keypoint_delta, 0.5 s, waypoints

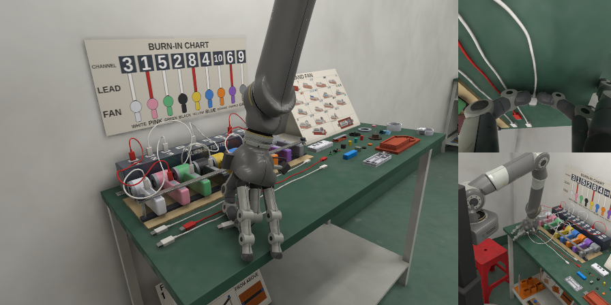R -12 336 497, -31 94 -13, 40 0 -92, 9, tips 0 -18 157, 30 117 163, 0 14 160, -30 114 166. Base. Camera 341, -2 33 94, 100 7 0

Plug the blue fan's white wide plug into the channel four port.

R500479501502499491495499507t500503499i500488508m500494498r500486509 B500500500
